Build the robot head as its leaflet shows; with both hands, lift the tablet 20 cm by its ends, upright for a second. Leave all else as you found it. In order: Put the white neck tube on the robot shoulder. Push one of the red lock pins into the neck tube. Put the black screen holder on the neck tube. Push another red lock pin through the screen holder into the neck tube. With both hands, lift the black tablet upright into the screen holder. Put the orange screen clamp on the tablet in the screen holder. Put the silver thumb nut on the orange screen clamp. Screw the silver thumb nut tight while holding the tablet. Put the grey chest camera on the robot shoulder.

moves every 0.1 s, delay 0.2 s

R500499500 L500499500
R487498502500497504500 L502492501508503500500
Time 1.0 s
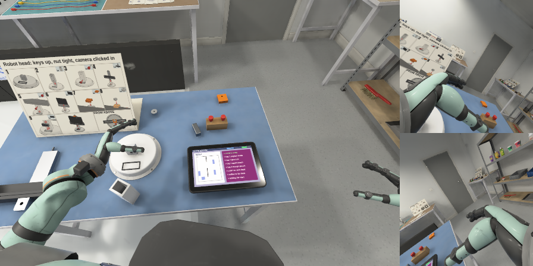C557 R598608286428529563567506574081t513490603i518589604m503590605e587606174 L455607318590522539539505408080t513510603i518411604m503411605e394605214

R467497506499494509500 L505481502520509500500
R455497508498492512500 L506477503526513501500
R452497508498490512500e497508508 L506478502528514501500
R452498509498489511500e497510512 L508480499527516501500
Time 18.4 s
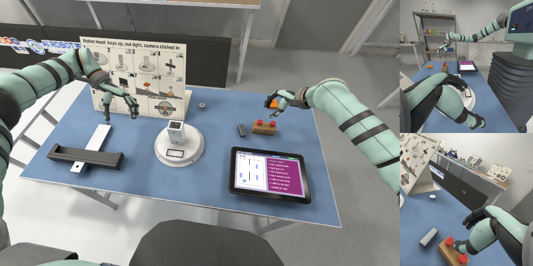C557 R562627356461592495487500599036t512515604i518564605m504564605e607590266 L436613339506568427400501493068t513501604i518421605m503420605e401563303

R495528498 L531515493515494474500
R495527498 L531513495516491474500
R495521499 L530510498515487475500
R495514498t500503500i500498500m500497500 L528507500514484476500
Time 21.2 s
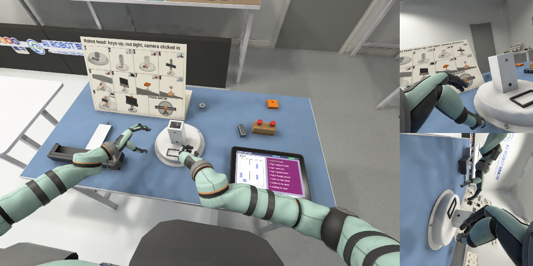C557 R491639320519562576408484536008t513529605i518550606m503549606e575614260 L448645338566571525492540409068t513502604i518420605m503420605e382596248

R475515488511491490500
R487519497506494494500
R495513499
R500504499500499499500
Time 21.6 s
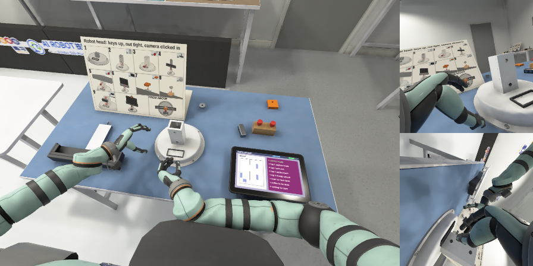C557 R476644313516541590402498518008t513529605i518550606m503549606e565614262 L448646338566571525492540409068t513502604i518420605m503420605e383596248

hold
R501498499
hold
hold
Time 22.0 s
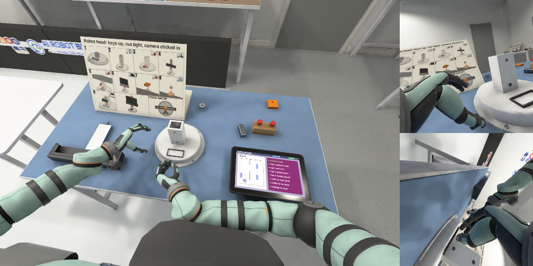C557 R474647313514539591401501515008t513529605i518550606m503549606e563614262 L448645338566571525492540409068t513502604i518420605m503420605e382596248

R518488509493506507500
R536477518487511514500
R541473520485513516500e531496499
R541473521485514516500t500499500i500501500m500501500e528495500
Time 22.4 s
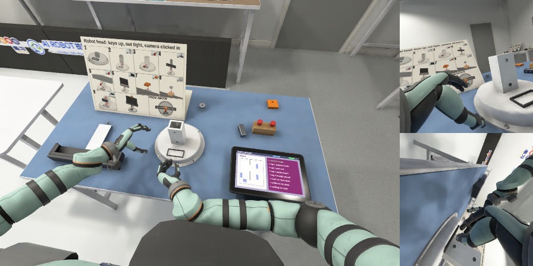C557 R478645314516544588402497519008t513529605i518550606m503549606e566614262 L449646338566571525492540409068t513502604i518420605m503420605e383596248

R541473522485514516500
R541474522485514516500t500498500i500502500m500502500 L500498499
R542477521485514516500m500502500
R544479522484514516500e524490501
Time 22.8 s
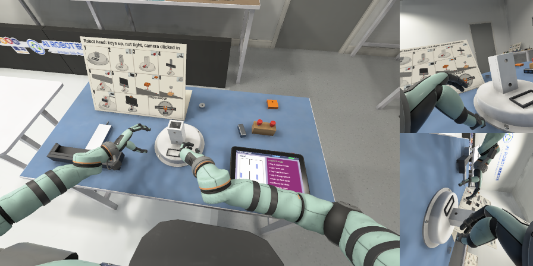C557 R496635324518568571411481541009t513528605i518550606m503550606e579612261 L448645337566571525492540409068t513502604i518420605m503420605e382596248

R545482523484515517500t500498500i500502500m500503500e524487503
R546485523484515517500m500502500
R546489523483515517500t500497500i500503500m500503500
R547493524483515517500t500498500i500501500m500501500
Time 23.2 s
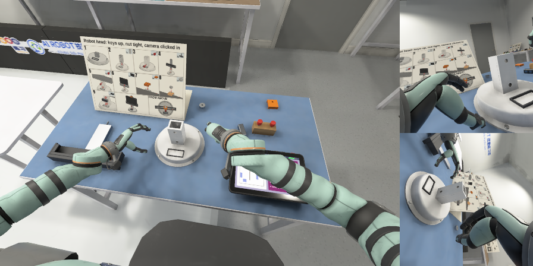C557 R515627333511587548428473565013t513527605i518552606m503552606e590608261 L448645337566571525492540409068t513502604i518420605m503420605e382596248

R548496524483515517500t500496500i500504500m500504500
R548499524483516518500t500498500i500501500m500501500
R548502523483516518500t500494500i500506500m500506500
R548503523483515517500t500499500i500501500m500501500
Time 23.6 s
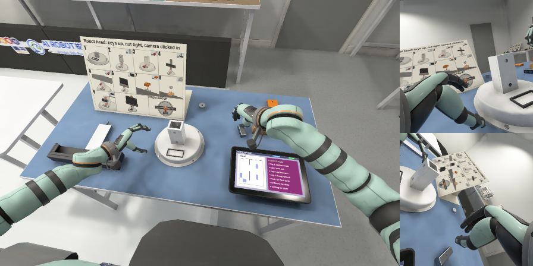C557 R535624343494597522453478585018t513524605i518554606m503555606e600601262 L448645337566571525492540409068t513502604i518420605m503420605e382596248

R548503523483515517500t500494500i500506500m500506500
R544504521485514516500t500495500i500505500m500505500
R527502512491508510500i500505500
R508499503
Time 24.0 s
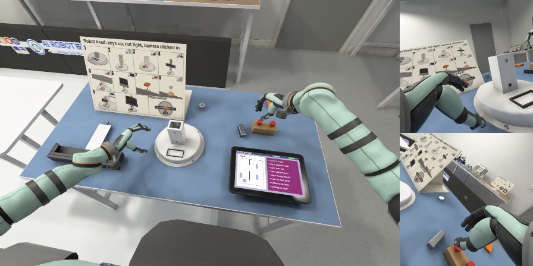C557 R556626353470595500479494598026t513520605i518558606m503559606e605594264 L448645337566571525492540409068t513502604i518420605m503420605e382596248

hold
hold
hold
hold
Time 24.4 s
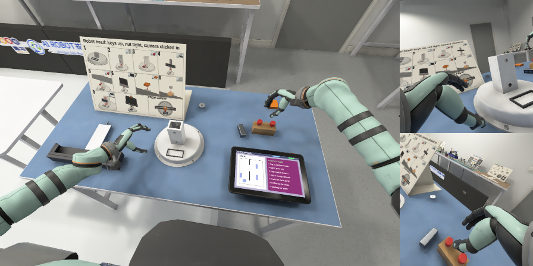C557 R562627356461592495486500599035t513516605i518563606m503563606e605592266 L448645337566571525492540409068t513502604i518420605m503420605e382596248

R498513499
R495525498
R494528498
R494527498
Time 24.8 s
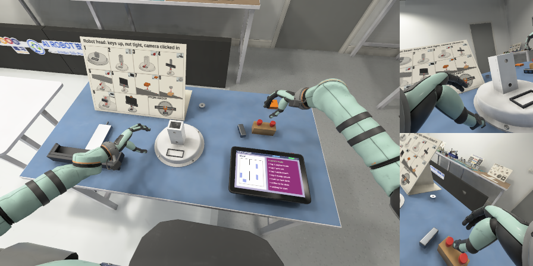C557 R562629356461592495486500599035t513516605i518563606m503563606e604593266 L448645337566571525492540409068t513502604i518420605m503420605e382596248

R494522498
R495514499t500505500i500496500m500496500
R497506499t500511500i500491500m500490500
R500501499500501500500t500513500i500487500m500487500
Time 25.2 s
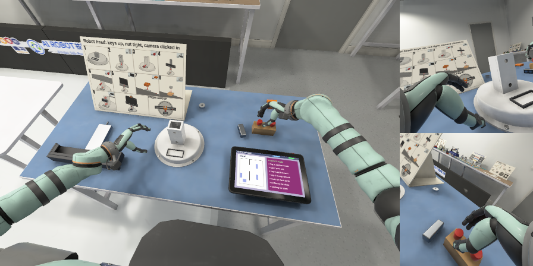C557 R559641356461592494486500599035t513516605i518563606m503563606e600598265 L448645337566571525492540409068t513502604i518420605m503420605e382596248

Rt500506499i500496499m500498499
Ri500497499m500497499
Rt500503499i500496499m500498499
Rt501508498i499492499m500494499
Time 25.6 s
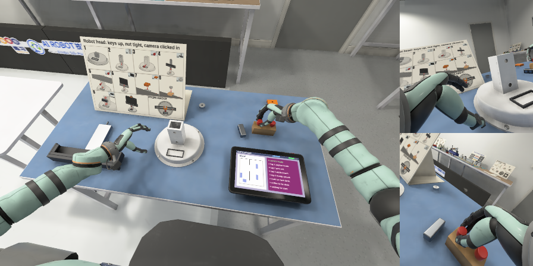C557 R558644356461592495487500599016t513525605i518554606m503553606e599599265 L448645337566571525492540409068t513502604i518420605m503420605e382596248

Rt501513497i499490498m500494499
R500496498t502515496i499489497
R500481498
R499467498501499499500m501496498
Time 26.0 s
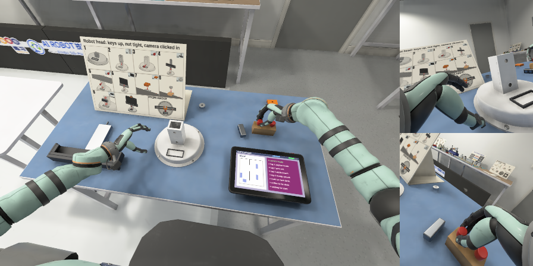C557 R558644356461592495487500599013t512526604i518553606m503551605e599599265 L448645337566571525492540409068t513502604i518420605m503420605e382596248

R490465494504496496500
R480471488507493493500
R470485483511490489500
R463499479514488486500
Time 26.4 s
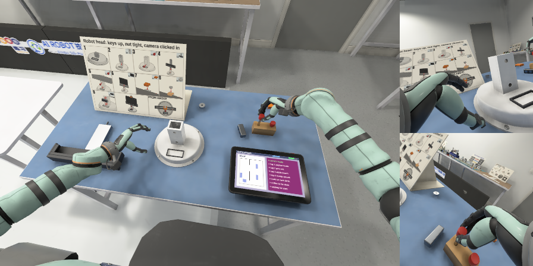C557 R556633355464593497484497599013t512526605i518553606m503551605e602596265 L448645337566571525492540409068t513502604i518420605m503420605e382596248

R460504477515487485500
R460504477515487485500
R461505477515487485500
R461505477515487485500
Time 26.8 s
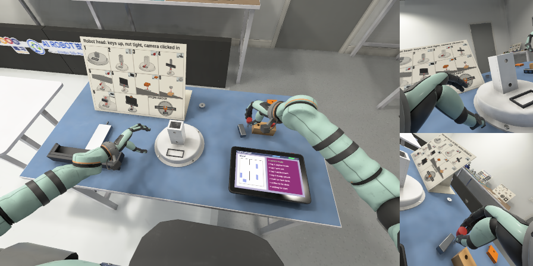C557 R542630347483598511466483592013t513526605i518553606m504551605e601600262 L448645337566571525492540409068t513502604i518420605m503420605e382596248

R461505477514487486500
R461505477514487485500
R461506476515487485500
R461506477515486485500
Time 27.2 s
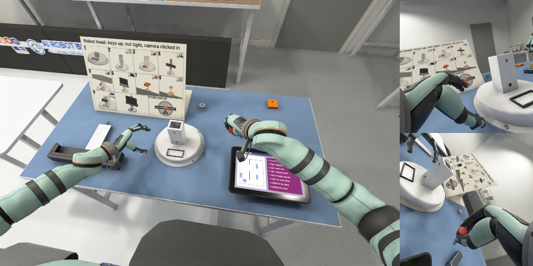C557 R522633337504594535441474576013t513526605i518553606m504551605e591609258 L448645337566571525492540409068t513502604i518420605m503420605e382596248

R462506477515487485500
R463506477515487485500
R463506477515487485500
R462506477515487485500
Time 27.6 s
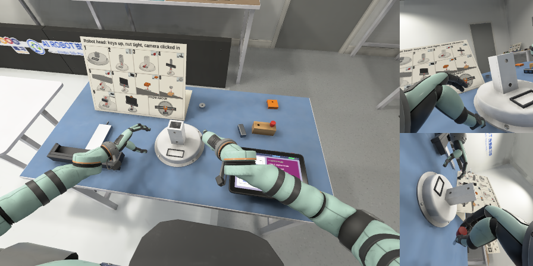C557 R507636329515582555423474559013t513526605i518553606m504551605e584613257 L448645337566571525492540409068t513502604i518420605m503420605e382596248

R463506477515487485500
R463507477515486485500e478500507
R463508477515486485500e477499509
R466509480514488486500e476499507
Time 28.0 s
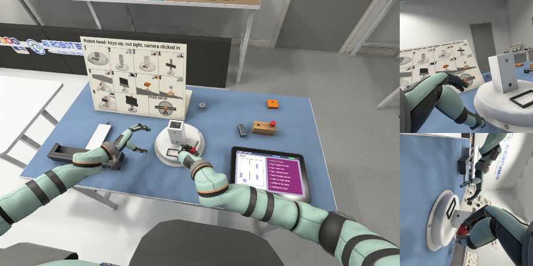C557 R490639320519562576408484537013t513526605i518553606m504551605e574616257 L448645337566571525492540409068t513502604i518420605m503420605e382596248

R476514488510491490500e481498505
R487518496505494494500e488498504
R495513499502497498500
hold
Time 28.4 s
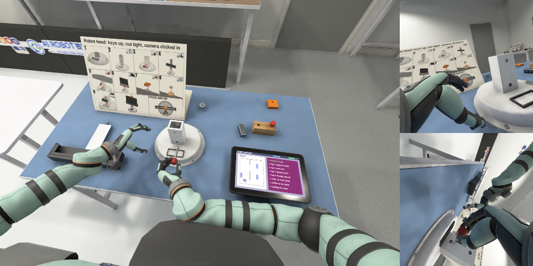C557 R476643313515541590402498518013t513526605i518553606m504551605e564615260 L448645338566571525492540409068t513502604i518420605m503420605e382596248

hold
hold
R502498510503498499500
R503498519506497499500
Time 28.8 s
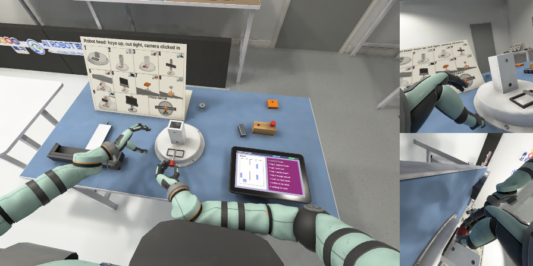C557 R474647313514539591401500515013t513526605i518553606m504551605e563615260 L448645337566571525492540409068t513502604i518420605m503420605e382596248

R503498517505498499500
R503499513502499500500
R503498510
R502498508
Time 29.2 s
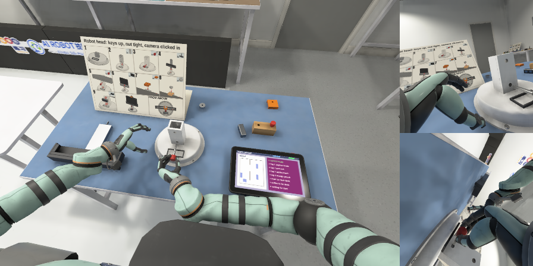C557 R475647319512534593401500512013t513526605i518553606m504551605e563613263 L448645337566571525492540409068t513502604i518420605m503420605e382596248

hold
R501498501
hold
hold
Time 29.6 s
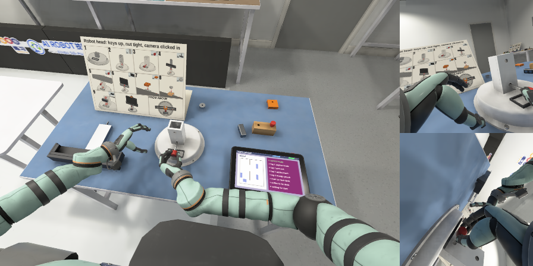C557 R475647323511534593401500512013t513526605i518553606m504551605e563612265 L448645337566571525492540409068t513502604i518420605m503420605e382596248

R502498506
R503498514t501510497i500493498m500497499
R504499518e498491512
R504499519
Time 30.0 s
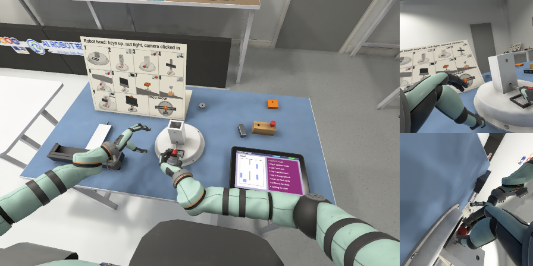C557 R476647324511534594401500512013t513526605i518553606m504551605e563611266 L448645337566571525492540409068t513502604i518420605m503420605e382596248

R503498515
R502498510t501508498i499494498m500498499
Rt500502500i500498500m500499500
R502498504t499500500i500501500m500501501
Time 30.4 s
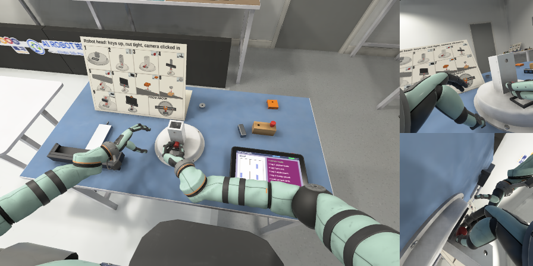C557 R477647332511534594401500512013t513526605i518553606m504551605e563608270 L448645337566571525492540409068t513502604i518420605m503420605e382596248

R502499504t500499500i500502500m500502501
Rt500499500i500502500m500504501
Rt500498500i500503500m500505501
Rt500494500i500506500m500509502
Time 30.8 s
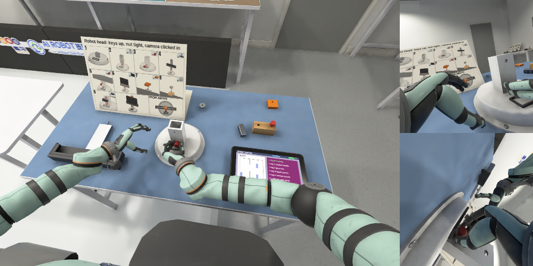C557 R477647333511534594401500512015t513524605i518554606m504550604e563608271 L449645338566571525492540409068t513502604i518420605m503420605e383596249

Rt500492500m499512502
Rt499491499m499513502
Rt499492499m499513502
Rt499494500m499512503
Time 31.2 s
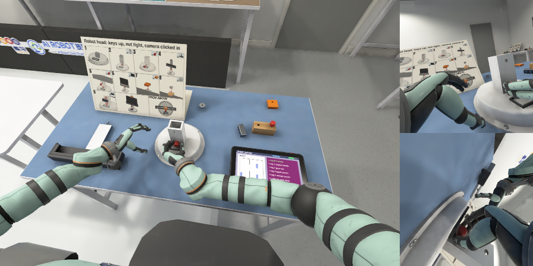C557 R477647333511534594401500512021t514523604i518559606m504553603e563608271 L448645338566571525492540409068t513502604i518420605m503420605e382596249

Ri499499499
Rt499497501m499510504
Rt500501500i500498499m500505502
Rt500509499i500496499m500502501
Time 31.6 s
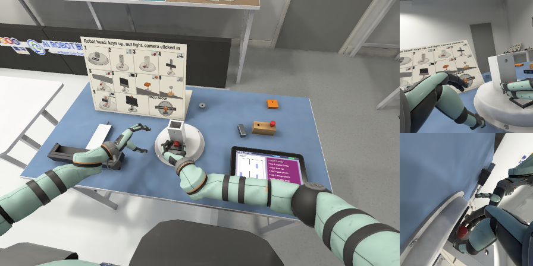C557 R477647333511534594401500512032t513515604i518560605m503559603e563608271 L448645338566571525492540409068t513502604i518420605m503420605e382596249

Rt501514498i500493499m500499501
Rt501514497i500492498m500499501
Ri500493498
Ri500495499
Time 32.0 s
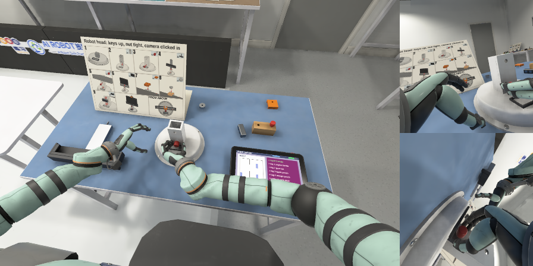C557 R477647333511534594401500511027t513517604i518554604m504559603e563608271 L448645338566571525492540409068t513502604i518420605m503420605e382596249

R500493494499501500500t501513497i500497499 L496495500503504504500
R498482478498501501500t500508499i500501501m500501502 L488486500508513511500
R497477468493502504500t500495501i500508501m500504501 L481480499512520516500
R500483474484505509500t499489502i500511502m500505501e506506492 L478479497513523517500
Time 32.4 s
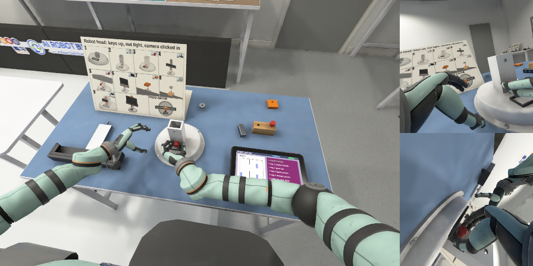C557 R477645331511535593401500512018t513525603i518552604m504558604e564609269 L447644338564573524485543411068t513502604i518420605m503420605e379592250

R503491483477507513500i500509501e504504494 L476481497513524517500e488472511
R504495490475508515500e503504494 L475485498512524518500
R504497494475508515500e503503495 L473488498511524518500
R504498495476508515500e503502497 L471490497510524518500
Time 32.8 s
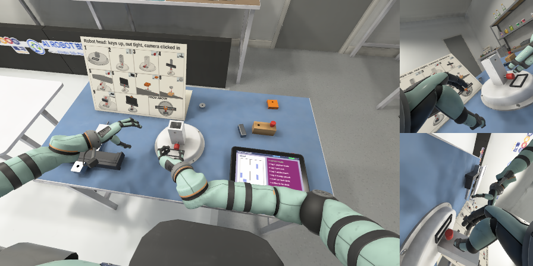C557 R477640321511555582402491519032t513517604i518562606m504563605e567611267 L438637337553582520450550429068t513502604i518420605m503420605e375581254

R504499494476507515500 L468493497509524518500
R504499494475507515500 L465497497507524519500
R505498495475507514500 L463500496506525520500t500501500i500499500m500499500
R505499495475507514500 L459504496504525520500
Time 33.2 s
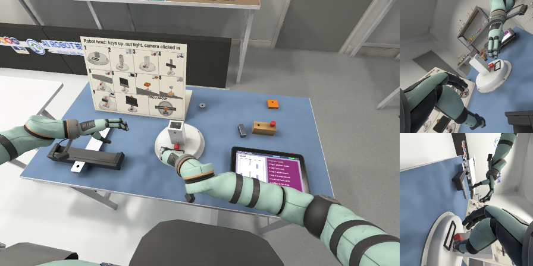C557 R478640318503584554409480536035t512516604i518563606m504563605e568612265 L424634336536592518417540462068t513502604i518420605m503420605e372570259

R505500495475508515500 L455507497502524520500t500503500i500496500m500496500
R505501495475508515500 L453509498500523519500
R505501494475507515500 L461507498499518516500
R506501494476507514500 L480502499
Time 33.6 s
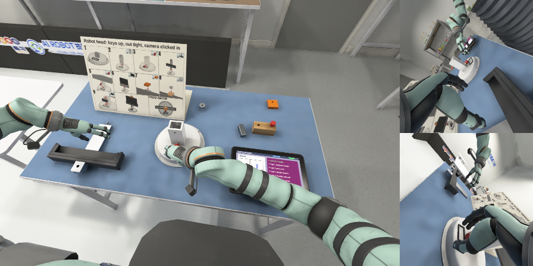C557 R479641315486597519419478555035t512515604i518563606m504563605e571612264 L405636335514598516401514499071t513503604i518419605m503419605e373564266

R506501494476507514500 L495499499500502503500
R505501494475507515500
R505502494475507515500
R505503494475507515500
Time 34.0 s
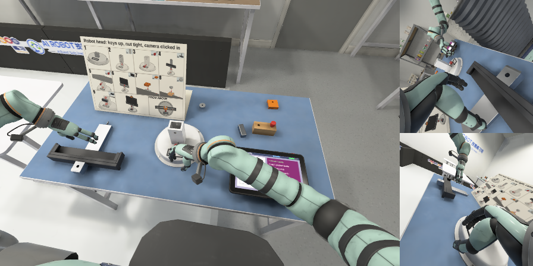C557 R481642311465592485431485571035t512515604i518563606m504563605e574612262 L394639335503599514401501515076t513505604i518416605m503416605e374563270

R505502495480506512500
R503500498491503506500
hold
R500498498500500500500
